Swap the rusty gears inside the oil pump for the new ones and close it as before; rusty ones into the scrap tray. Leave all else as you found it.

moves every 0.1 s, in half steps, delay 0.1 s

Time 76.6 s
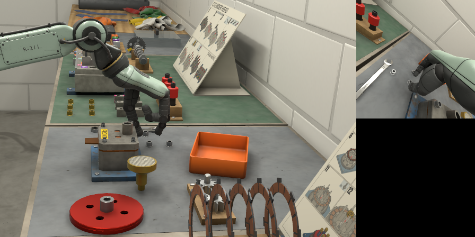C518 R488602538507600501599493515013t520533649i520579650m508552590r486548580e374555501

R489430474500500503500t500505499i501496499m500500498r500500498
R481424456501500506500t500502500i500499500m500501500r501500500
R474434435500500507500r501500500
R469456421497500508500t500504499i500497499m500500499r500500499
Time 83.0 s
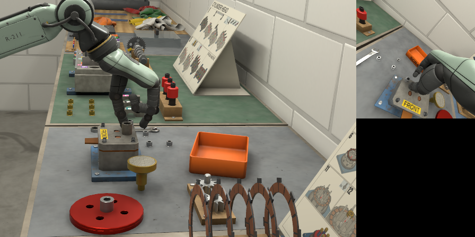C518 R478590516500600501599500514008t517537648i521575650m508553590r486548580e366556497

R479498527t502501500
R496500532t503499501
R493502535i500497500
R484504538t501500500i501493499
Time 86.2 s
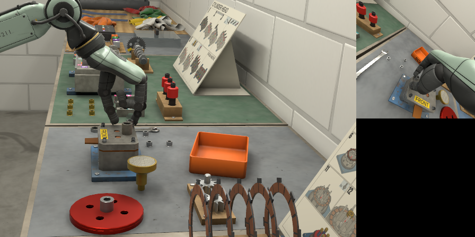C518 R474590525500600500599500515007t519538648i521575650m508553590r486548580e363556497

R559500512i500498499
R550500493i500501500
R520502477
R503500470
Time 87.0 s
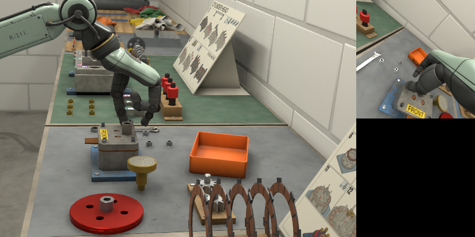C518 R483590518500600500599500515015t522530650i521575650m508553590r486548580e372555498

R446500482t493511498
R450500507t498503499
R478500526
R494500531t503498500
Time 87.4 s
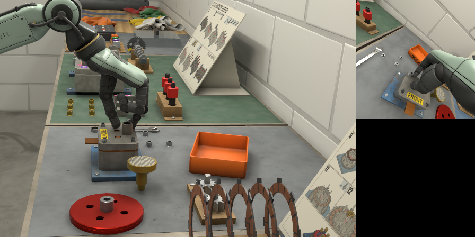C518 R475590518501600500599499514007t517539648i520577651m508553590r486548580e364556497

R493502535
R484504538i501493498
R483502535i501491498
R520500523i501491498
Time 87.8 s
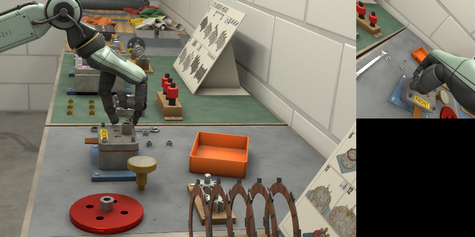C518 R474590525500600500599500515007t520538648i521575650m508553590r486548580e363556497

R560498510i500498500
R550500493i500501500
R518502476
R502500471i500502500
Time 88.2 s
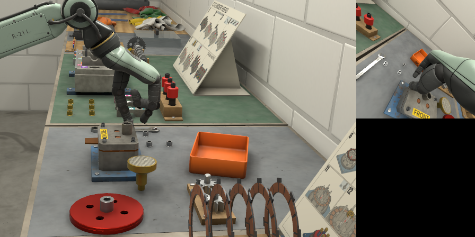C518 R482590525500600500599500515007t523537649i521573650m508553590r486548580e371555499

R504498468t496500500
R512498464t492501500
R515500461t491502500
R484502465
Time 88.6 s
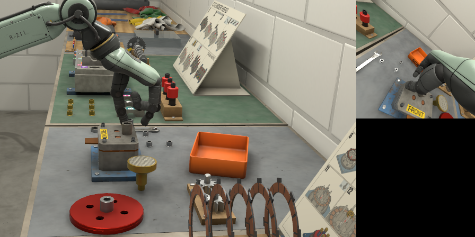C518 R483590517500600500599500515012t521533650i521575650m508553590r486548580e372555498

R446502482t491511497
R450500507t497504499
R478498526
R496500532t503499500
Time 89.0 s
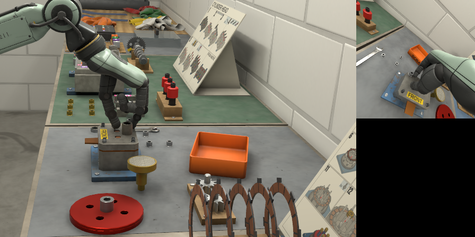C518 R475590518501600500599499514007t517539648i521577650m508553590r486548580e364556497

R493502535
R484502538t502498500i501493499
R482502534i501491499
R519500522i501492499
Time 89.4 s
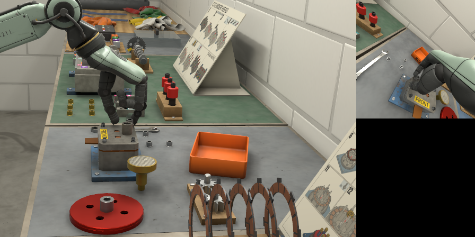C518 R474590525500600500599500515007t519538648i521575650m508553590r486548580e363556497

R560500510i500499500
R553500493
R520502477i499502500
R502498471
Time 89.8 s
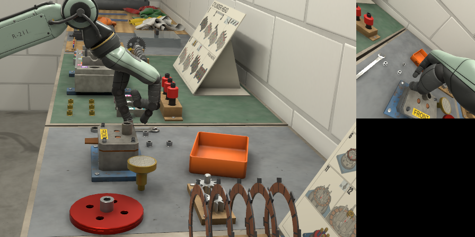C518 R483590525500600500599500515007t523537649i521574650m508553590r486548580e371555499

R503498467t496501500i500501500
R512500464t492500500
R515500461t491498501
R493500462t484500500
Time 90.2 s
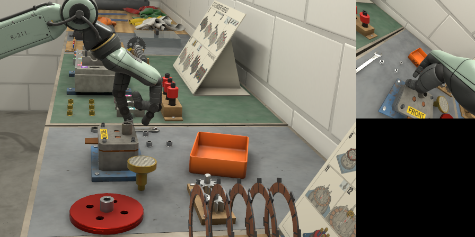C518 R483590521500600501599500515009t538536649i521574650m508553590r486548580e372555498

R473502467t479501500
R471504473t472497500
Rt469490502
Rt466485503
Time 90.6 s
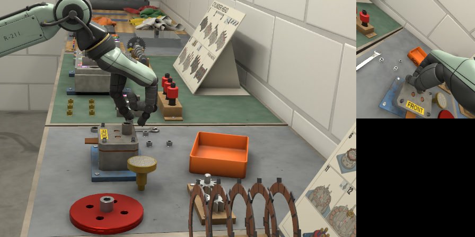C518 R479590518500600500599500514006t526539649i521574650m508553590r486548580e368555497

hold
R502502501t503500500
R501500508t506503500
Rt507504500
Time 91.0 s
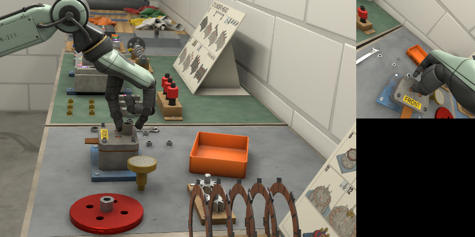C518 R480590516500600500599500514009t513536648i521574650m508553590r486548580e368555497

Rt506502500
hold
hold
R498500506500506500500
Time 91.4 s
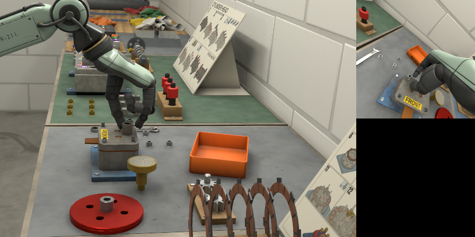C518 R479590516500600500599500515007t519538649i521574650m508553590r486548580e368555497

R496500512500514497500
R494498518499522494500
R493496522500528493500
R495498516500528493500
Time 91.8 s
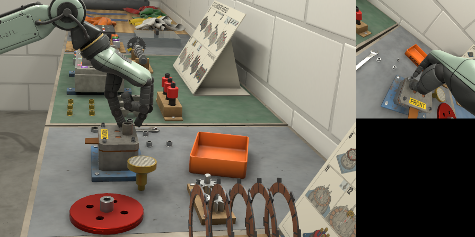C518 R478590520504600500600496499007t519538649i521574650m508553590r486548580e365556498

R497500510499526494500
R499500504500522497500
R499500502500516497500
hold
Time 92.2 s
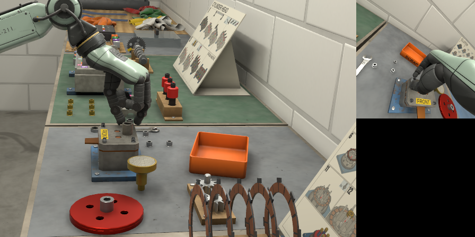C518 R478590521507600499598493482007t519538649i521574650m508553590r486548580e364556498

R500500500
R500498500500500500500
hold
R500500500t501501500i500499500
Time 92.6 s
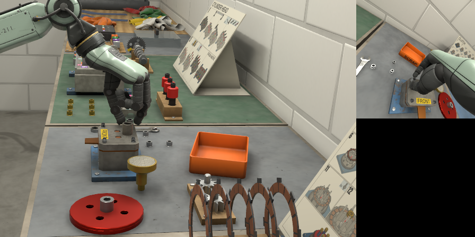C518 R478589521507600499598493482007t519538649i521574650m508553590r486548580e364556498

Rt500504500i500496500
hold
Rt500504500i500496500
Rt500504500i500501500
Rt500504500i500501500
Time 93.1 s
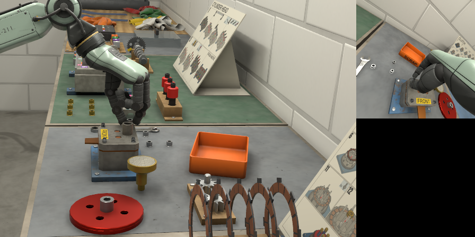C518 R478589521507600499598493482001t519542649i521572650m508553590r486548580e364556498

Rt501503499i501495499m500500499r500500499
Rt501507497i502490497m500500496r500500497
Rt501510496i502487496r500500496
R502498501m500500496
R500494500m500500496r500500497
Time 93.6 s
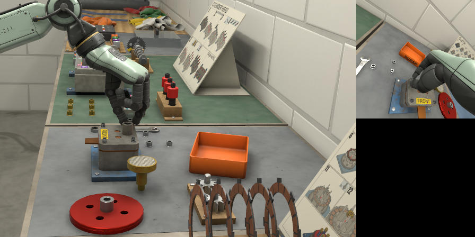C518 R478589521507600499598493482000t519543648i522570650m508553586r486548576e364556498

Rm500500496r500500497
Rm500500496r500500497
Rm500500496r500501497
R499492502r500501497
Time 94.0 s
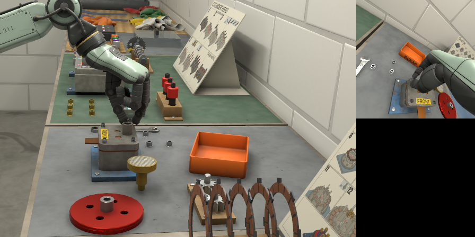C518 R478589521507600499598493482000t519543648i522570650m508553581r486549573e364556498

R502482504m500500497r500501497
R506474512500496500500t502510497m500500497r500501497
R519482537500490500500
R535496564500484500500m500501498r500501498
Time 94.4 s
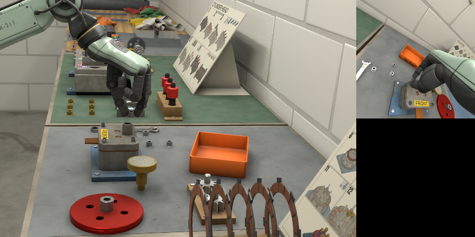C518 R480585525507600499599492485000t519543648i522570650m508553577r486550569e368555499

R544510578500480500500
R544520584502478501500
R546524585502476501500
R546526582501478498500
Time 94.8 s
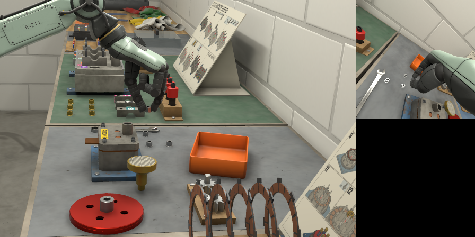C518 R492589545506600500600494504000t519543648i522570650m508554576r486551568e380553505

R540534576501480498500
R535548567501482498500
R523564542501488498500
R508572516
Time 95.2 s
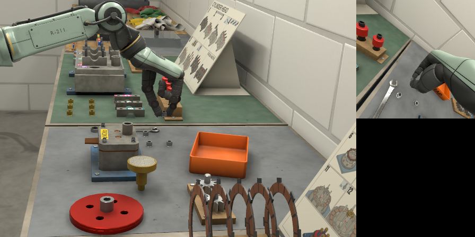C518 R498601557506600500599494514000t519543648i522570650m508554576r486551568e388551510

R500560500
R498540496
R497520498
R498506499
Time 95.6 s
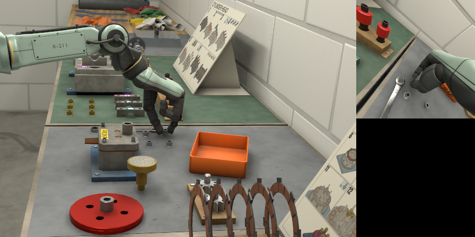C518 R498608557507600501599493514000t519543648i522570650m508554576r486551568e387551510

hold
hold
Rt501505499i501495499
Rt499500500i500499500
Rt500499500i500501500
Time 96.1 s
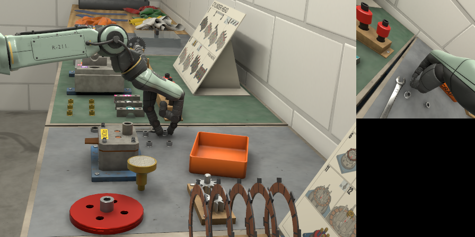C518 R498608557507600501599493514000t519543648i522570650m508554576r486551568e387551510

Rt500499500
R500502500t500499500i500501500
Rt500498500
Rt500497500i499502499
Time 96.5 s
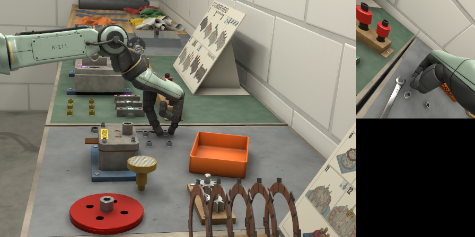C518 R498608557507600501599493514003t519541648i522572650m508554576r486551568e387551510

hold
Rt501497500
Rt501497500
R500486500t500497500
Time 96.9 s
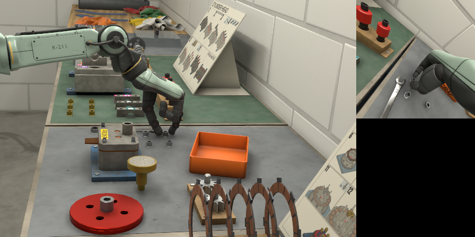C518 R498608557507600501599493514005t519540648i521574649m508554576r486551568e387551510

R500458500t500497501
R494436488t500499501i500500501m500498504r500499504
R484426468m500497505r500498507
R475442453m500499509r500497508
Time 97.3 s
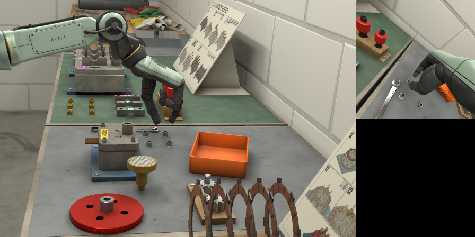C518 R496596554507600501599492514007t519537649i521574650m508552579r486550571e385552508

R473472449i500500499m500500507r500499507
R480494460i500501500m500500505r500500505
R492500481i500501500m500500503
Rm500500503
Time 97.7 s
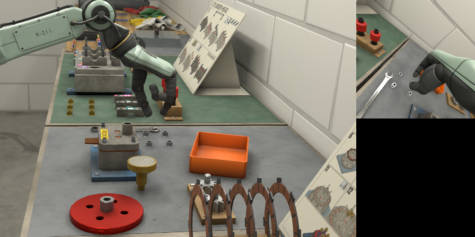C518 R492592546507600501599492514007t519537649i521575650m508551586r486548579e380553505

hold
Rm500501502
Rt500499501i500502501m500501502
Rt500488503i500515503m499501512
